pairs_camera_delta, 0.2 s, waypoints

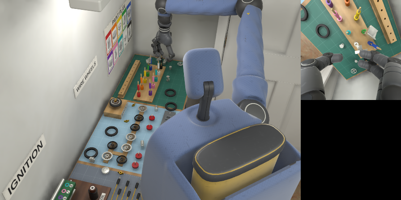R 76 -248 1968, 0 75 66, -61 -53 59, 41, tips 0 -32 159, 15 31 160, -15 31 161. Base. Camera 1249, 1 -75 -66

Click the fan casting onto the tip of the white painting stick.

position x=-23 y=-4 z=+9 rotation rx=-0.5 ry=-0.4 rz=-0.1 grip=+1 thumb thumb_x=+0 thumb_y=-1 thumb_z=+0 index index_x=+0 index_y=-1 index_z=-1 middle middle_x=+0 middle_y=+0 middle_z=+0 | base forward=+0 left=+0 turn_left=+0.0
